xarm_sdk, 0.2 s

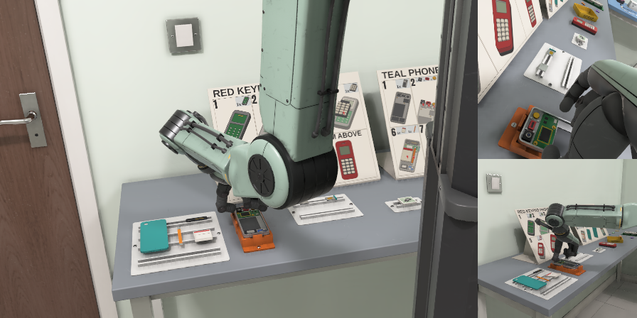R 275 -372 844, 7 -21 -98, -93 -38 1, 33, tips 20 21 133, 21 93 136, 8 52 87, -13 49 77. Base. Camera 8 562 1350, 27 -89 -37, -96 -26 -6
arm.set_servo_cartesian([275.3, -372.2, 844.0, 179.3, -12.7, -67.6])
arm.set_gripper_position(245)
arm.move_thumb(20.2, 20.5, 132.6)
arm.move_index(20.9, 93.3, 135.8)
arm.move_middle(8.2, 52.4, 86.5)
arm.move_ring(-13.3, 48.9, 76.8)
base.move(0.0, 0.0, 0.0)

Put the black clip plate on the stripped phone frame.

arm.set_servo_cartesian([274.4, -370.3, 844.9, 179.3, -12.7, -67.6])
arm.set_gripper_position(256)
arm.move_thumb(18.8, 18.9, 135.1)
arm.move_index(20.9, 93.4, 136.2)
arm.move_middle(8.2, 52.4, 89.5)
arm.move_ring(-13.3, 48.7, 78.3)
base.move(0.2, 0.0, 0.0)
